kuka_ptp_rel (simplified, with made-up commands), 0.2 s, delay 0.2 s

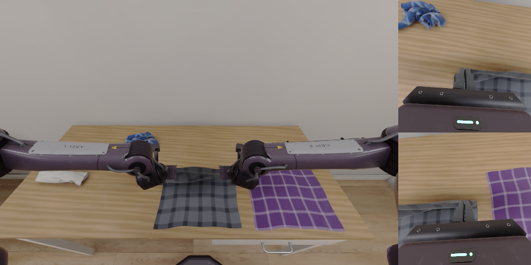R joints 89 42 -112 121 -60 -47 -18, 473 -133 965, 57 0 -82, 0 -100 0, 2. L joints 89 44 -113 122 -58 -47 -20, 474 140 965, 57 0 -82, 0 -100 0, 3. Torso joints 820. Base. Head 0 45. Camera 137 0 1534, 70 0 -71, 0 -100 0

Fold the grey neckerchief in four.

R: PTP_REL {A1 -6.22, A2 -2.51, A3 0.49, A4 3.23, A5 -9.27, A6 -9.47, A7 10.79}
R: GRIP(3.5)
L: PTP_REL {A1 -4.44, A2 -0.66, A3 -1.65, A4 4.03, A5 -2.72, A6 -9.34, A7 5.55}
L: GRIP(3.7)
